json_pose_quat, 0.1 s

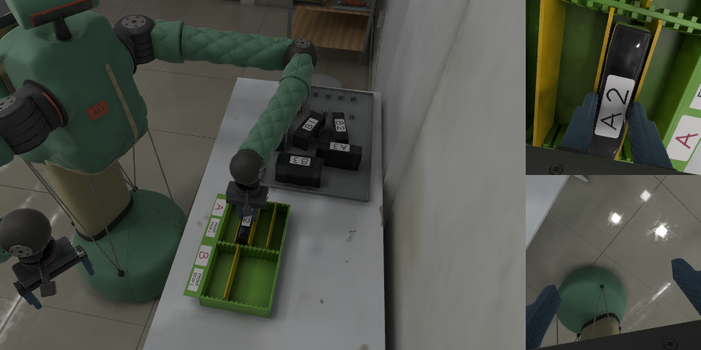R 484 -499 234, 0 0 -100, -32 -95 0, 110. L 671 -41 80, -1 0 -100, -94 -33 1, 31. Camera 1077 -667 1104, -33 58 -75, 86 50 1
{"right": {"position": [0.484, -0.499, 0.234], "rotation": [0.002, -0.987, 0.163, 0.002], "gripper": 0.110}, "left": {"position": [0.671, -0.041, 0.080], "rotation": [0.004, 0.815, -0.579, -0.002], "gripper": 0.031}}

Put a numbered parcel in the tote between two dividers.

{"right": {"position": [0.485, -0.499, 0.234], "rotation": [0.001, -0.987, 0.163, 0.002]}, "left": {"position": [0.671, -0.041, 0.081], "gripper": 0.021}}
